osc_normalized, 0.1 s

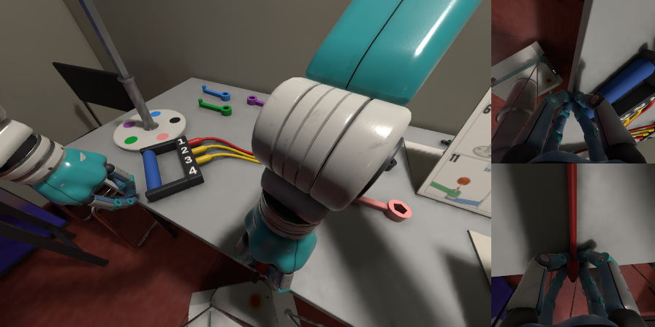R 213 -53 14, -9 9 -99, -100 -5 9, 22, tips 0 -15 123, 16 0 123, 0 20 123, -20 0 123. L 351 190 19, 16 -28 -95, 94 34 6, 4, tips 0 9 124, 9 0 125, 0 -8 126, 1 0 118. Base. Head -8 48. Camera 155 -11 298, 66 -9 -74, -14 -99 0

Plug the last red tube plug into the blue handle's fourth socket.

[0.000, 0.000, 0.000, 0.000, 0.000, 0.000, 0.71, 0.000, -0.018, 0.000, 0.019, 0.000, 0.000, 0.000, -0.005, 0.006, 0.007, 0.000, 0.005, 0.000, 0.000, 0.000, 0.000, 0.000, 0.000, 1.00, 0.000, 0.000, 0.000, 0.000, 0.000, 0.000, 0.000, 0.000, 0.000, 0.000, 0.000, 0.000, 0.000, 0.000, 0.000, 0.000, 0.000]
